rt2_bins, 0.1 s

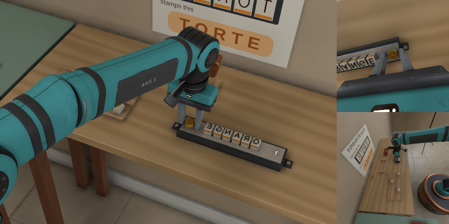R 677 -253 40, -1 0 -100, 11 99 0, 33. Camera -122 -441 897, 67 21 -71, 32 -95 2

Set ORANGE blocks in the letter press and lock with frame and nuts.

0 129 128 128 128 127 128 221
